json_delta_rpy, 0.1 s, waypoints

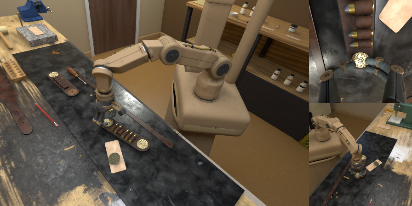R 224 -394 24, 0 0 -100, 85 -53 0, 17, tips 0 -16 109, 10 16 109, -10 15 109. Camera 714 -256 583, -74 5 -67, -3 99 11

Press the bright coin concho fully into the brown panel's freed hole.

{"arm": {"position": {"x": 0.2, "y": -0.1, "z": -0.5}, "rotation": {"roll": -0.1, "pitch": 0.1, "yaw": 0.0}, "grip": 0.10, "thumb": {"thumb_x": 0.0, "thumb_y": 0.5, "thumb_z": -2.1}, "index": {"index_x": 0.0, "index_y": -4.2, "index_z": -2.0}, "middle": {"middle_x": 0.0, "middle_y": -4.4, "middle_z": -2.0}}}
